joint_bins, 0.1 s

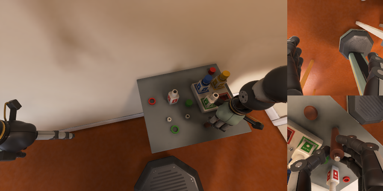R joints 122 50 -124 137 -70 8 41, 377 -229 140, 0 1 -100, -67 74 0, 20, tips 0 -17 144, 23 10 144, 0 21 147, -23 11 144. L joints -10 132 15 123 -65 34 -130, 411 380 277, 0 0 -100, 0 -100 0, 126, tips 0 76 145, 23 -74 147, 0 -74 147, -23 -74 147. Torso joints 692. Base. Camera 295 65 707, 41 -4 -91, -22 -97 -6

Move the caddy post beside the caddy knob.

128 128 128 128 128 128 128 14 128 121 130 128 128 128 128 140 132 128 128 128 128 128 128 128 128 128 128 255 128 128 128 128 128 128 128 128 128 128 128 128 128 128 128 128
